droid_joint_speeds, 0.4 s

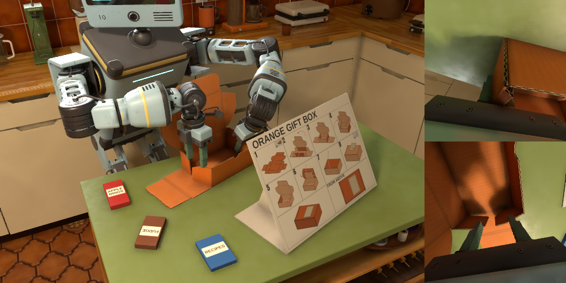R joints 124 24 -89 93 95 -92 -23, 520 -83 82, 2 1 -100, 100 4 2, 56. L joints 128 23 -111 79 -55 91 52, 488 130 24, -46 -3 -89, 4 -100 1, 14. Torso joints 386. Base. Camera 1363 -688 762, -67 53 -51, 63 77 -2

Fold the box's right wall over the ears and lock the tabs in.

[0.00, 0.00, 0.00, 0.00, 0.00, 0.00, 0.00, 0.48, -0.01, -0.01, -0.01, -0.01, -0.01, -0.01, 0.00, 0.89, 0.000, 0.000, 0.000, 0.000]
